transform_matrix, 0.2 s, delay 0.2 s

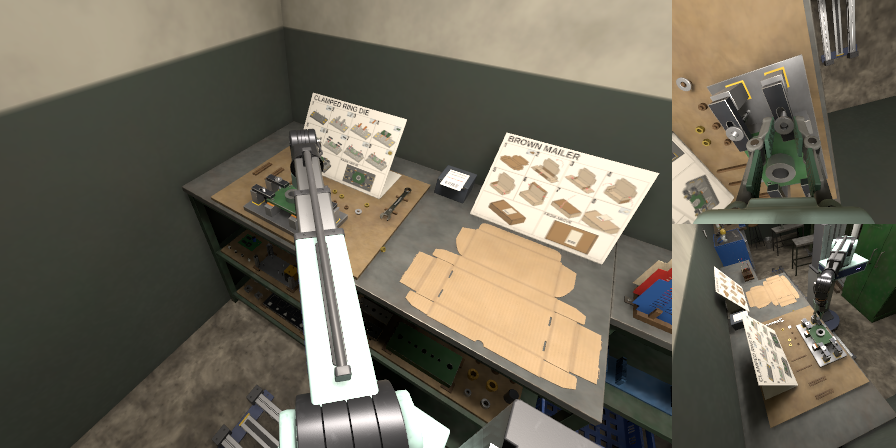R 505 -479 130, 0 0 -100, 26 96 0, 25. Base. Camera 1 102 792, 41 -59 -70, -83 -56 0
matrix: -0.964 0.265 0.002 0.505 0.265 0.964 -0.004 -0.479 -0.003 -0.003 -1.000 0.130; gripper: 0.025
base: 0.000 0.000 0.000

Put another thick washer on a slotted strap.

matrix: -0.964 0.265 0.003 0.506 0.265 0.964 -0.005 -0.479 -0.004 -0.004 -1.000 0.119; gripper: 0.015
